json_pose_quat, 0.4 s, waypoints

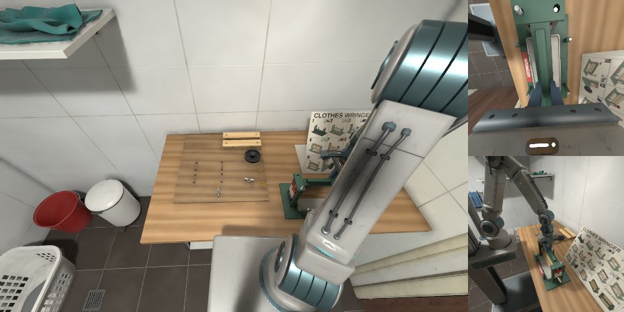R 374 -217 956, 0 0 -100, 100 3 0, 16. Base. Camera -1 152 1567, 62 1 -78, 2 -100 0
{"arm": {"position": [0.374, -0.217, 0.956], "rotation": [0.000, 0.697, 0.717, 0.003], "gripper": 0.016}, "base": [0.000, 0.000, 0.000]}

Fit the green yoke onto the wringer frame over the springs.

{"arm": {"position": [0.374, -0.215, 0.953], "rotation": [-0.001, 0.697, 0.717, 0.005], "gripper": 0.000}}
